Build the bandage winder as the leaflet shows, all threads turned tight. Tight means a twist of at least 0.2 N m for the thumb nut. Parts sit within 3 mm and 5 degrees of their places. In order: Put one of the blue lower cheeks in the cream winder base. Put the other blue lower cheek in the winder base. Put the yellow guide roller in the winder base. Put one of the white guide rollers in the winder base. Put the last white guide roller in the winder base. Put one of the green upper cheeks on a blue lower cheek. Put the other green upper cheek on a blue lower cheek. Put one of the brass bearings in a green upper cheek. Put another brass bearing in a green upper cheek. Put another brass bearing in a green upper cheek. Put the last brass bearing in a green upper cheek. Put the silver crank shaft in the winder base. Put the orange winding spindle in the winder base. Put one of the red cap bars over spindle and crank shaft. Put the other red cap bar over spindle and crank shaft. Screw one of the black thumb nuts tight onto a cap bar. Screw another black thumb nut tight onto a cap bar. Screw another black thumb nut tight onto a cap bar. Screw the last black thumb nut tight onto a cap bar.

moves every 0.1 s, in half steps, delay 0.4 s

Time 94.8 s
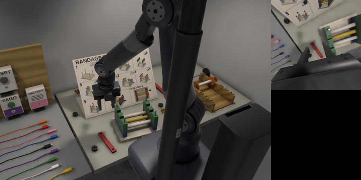C536 R469675459495598518595499530047e518554425

R422544560527508507500
R434544563524506506500
R445542564520504504500
R452542562517502505500
R456540562514502504500
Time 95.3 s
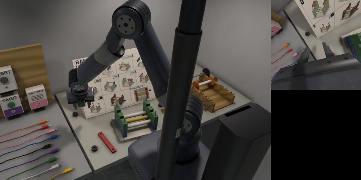C536 R442684470491589545598500521047e495567427

R458540563512502503500
R462538560510500502500
R466536559510500502500
R471532559510502502500
R476528562508504501500
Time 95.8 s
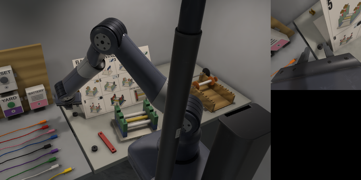C536 R426695486489580559598500517047e481584435

R485520561506508502500
R493512562504514502500
R502506557502516501500
R508500553502518501500
R514496549500518500500
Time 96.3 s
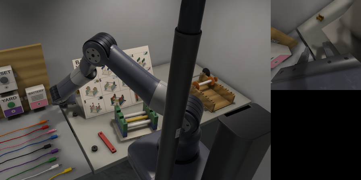C536 R417704502490575566599500515047e474599442

R517492546498518499500
R518490545497518501500
R519490543499520502500
R521490542500520500500
R520490539498518499500
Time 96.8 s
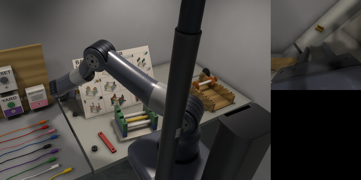C536 R418705517501574567600500499047e474606449

R519490536497516501500
R516492533499514502500
R509494519500510500500
hold
R503496499500500500500
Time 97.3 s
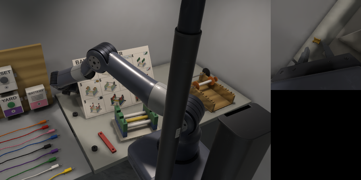C536 R422703528511575565598500483047e475611454

hold
R502500501
R504512506502498501500
R507522509
R506526511503498499500
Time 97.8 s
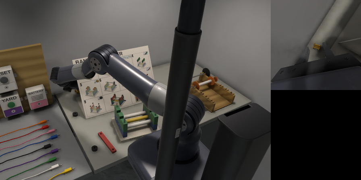C536 R424702532516576563597500475047e476613457

R504524510
R504514506
hold
hold
R501498498500500500460
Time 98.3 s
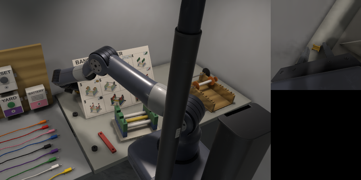C536 R425706534515575564597500477047e475617458

R501498498500500500460
R503498499499500502460
R503496499499498502462
hold
hold
hold
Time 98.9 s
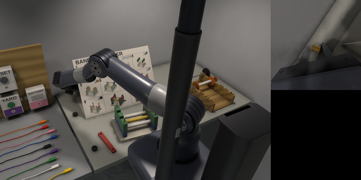C536 R425708535515575564597500477034e475618458

hold
R499484491
R497472481502496501500
R489478465502488501500
R482492451500482500500
R478500443501478498500
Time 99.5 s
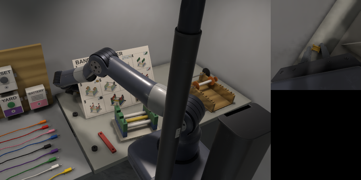C536 R425707535514575564597501478033e475617458

R479504441501476498500
R482504440502476501500
R484502435502476501500
R489498428500476500500
R497494425500478500500
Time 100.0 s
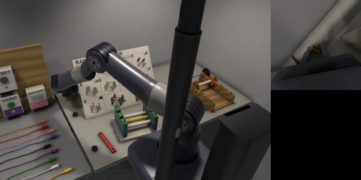C536 R420705522504574567600500495033e474608451

R512486420497482501500
R526478418497486501500
R542472420498490499500
R551472422498494499500
R558478425498496499500
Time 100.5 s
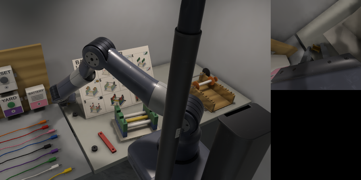C536 R417705502489574566599501516033e474598442

R563486429500496500500
R565496434500496500500
R568506437499496497500
R567514444499496497500
R566520447500496500500
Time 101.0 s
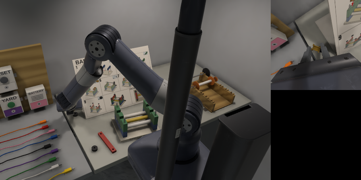C536 R431699481484575565597501523033e480583431

R557524459
R545528467500498500500
R527528481
R512526492
R505514498
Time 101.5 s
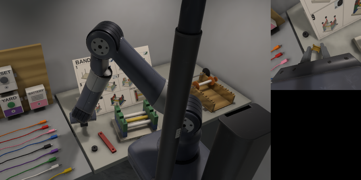C536 R448704466482575564596501527033e481579424

R503504499
hold
hold
R502498501
hold
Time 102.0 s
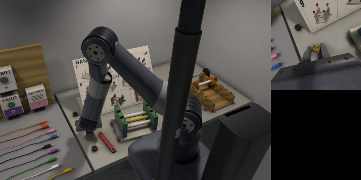C536 R451709463482575564596500527033e478583423

R501498503
hold
hold
hold
R502498501500500500511
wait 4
